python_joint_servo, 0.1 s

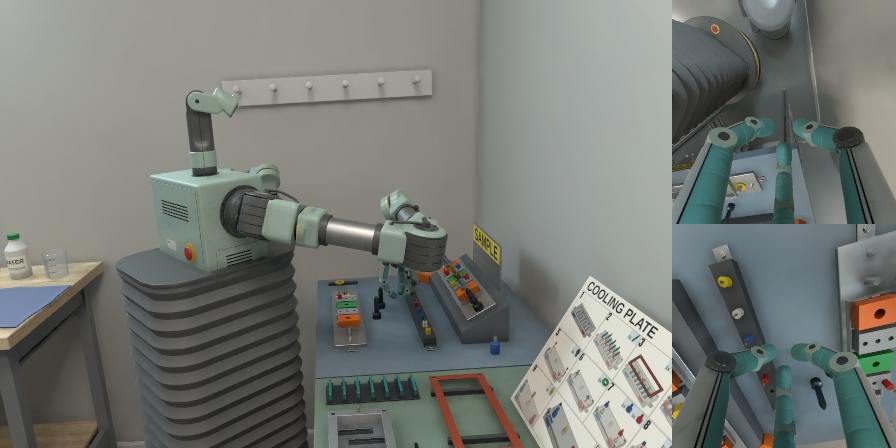R joints 70 60 -71 122 -138 119 103, 406 -295 953, -1 0 -100, -11 99 0, 20, tips 0 -18 146, 15 9 146, -15 9 146. L joints 83 59 -82 130 -130 115 100, 378 261 984, 0 0 -100, 39 92 0, 23, tips 0 20 147, 17 -10 147, -17 -10 146. Torso joints 401. Base. Camera -593 -1238 1502, 62 74 -25, 76 -65 -6
right.servo_j([1.226, 1.049, -1.244, 2.127, -2.400, 2.073, 1.797])
right.gripper.move(0.020)
right.move_thumb(0.000, -0.018, 0.146)
right.move_index(0.015, 0.009, 0.146)
right.move_middle(-0.015, 0.009, 0.146)
left.servo_j([1.445, 1.027, -1.422, 2.267, -2.266, 2.008, 1.741])
left.gripper.move(0.023)
left.move_thumb(0.000, 0.020, 0.147)
left.move_index(0.017, -0.010, 0.147)
left.move_middle(-0.017, -0.010, 0.146)
torso.move(0.401)
base.move(0.000, 0.000, 0.000)

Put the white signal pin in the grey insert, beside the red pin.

right.servo_j([1.125, 1.159, -1.192, 2.006, -2.389, 1.966, 1.856])
right.gripper.move(0.019)
right.move_index(0.015, 0.008, 0.146)
right.move_middle(-0.016, 0.009, 0.146)
left.servo_j([1.445, 1.026, -1.423, 2.266, -2.266, 2.009, 1.740])
left.gripper.move(0.024)
left.move_thumb(0.000, 0.019, 0.146)
left.move_middle(-0.018, -0.010, 0.147)
